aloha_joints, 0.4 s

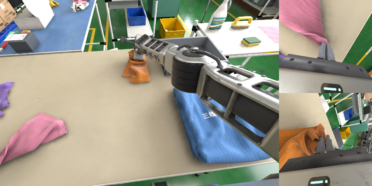R joints 71 -10 -93 9 -117 24 -45, 746 -51 89, 76 11 -64, 64 -17 74, 6. L joints 92 110 -127 115 -109 53 -79, 227 486 30, 10 0 -99, -99 -1 -10, 4. Torso joints 453. Base. Head -6 53. Camera 114 -7 518, 60 -6 -79, -10 -100 0
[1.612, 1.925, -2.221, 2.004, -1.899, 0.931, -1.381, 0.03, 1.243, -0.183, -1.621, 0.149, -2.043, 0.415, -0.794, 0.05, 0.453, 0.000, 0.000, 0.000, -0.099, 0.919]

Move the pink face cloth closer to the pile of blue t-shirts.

[1.614, 1.925, -2.221, 2.003, -1.897, 0.932, -1.382, 0.13, 1.242, -0.183, -1.620, 0.148, -2.042, 0.414, -0.794, 0.19, 0.453, 0.000, 0.000, 0.000, -0.101, 0.917]
